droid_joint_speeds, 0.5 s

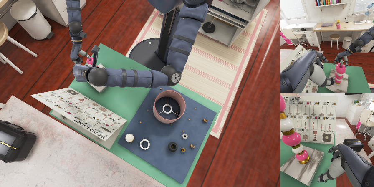R joints 67 33 -110 78 54 -7 71, 571 -48 69, -13 56 -82, 97 23 0, 59, tips 15 -4 125, 15 97 125, 6 43 75, -10 41 66, -22 39 59. L joints 52 31 -38 84 83 -76 3, 579 100 289, -32 -38 -87, -77 64 0, 39, tips 15 -10 125, 15 -83 125, 6 -43 73, -10 -39 63, -22 -40 57. Torso joints 743. Base. Camera 602 554 1081, -18 -24 -95, -80 60 0

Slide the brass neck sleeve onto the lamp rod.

[0.00, 0.00, 0.00, 0.00, 0.00, 0.00, 0.00, 0.38, 0.000, 0.000, 0.000, 0.000, 0.000, 0.000, 0.000, 0.000, 0.000, 0.000, 0.000, 0.000, 0.000, 0.000, 0.000, 0.00, -0.02, 0.05, -0.03, -0.02, -0.04, -0.02, 0.60, 0.000, 0.000, 0.000, 0.000, 0.000, 0.000, 0.000, 0.000, 0.002, 0.000, -0.001, 0.003, -0.001, 0.000, 0.002, 0.000, 0.000, 0.000, 0.000]
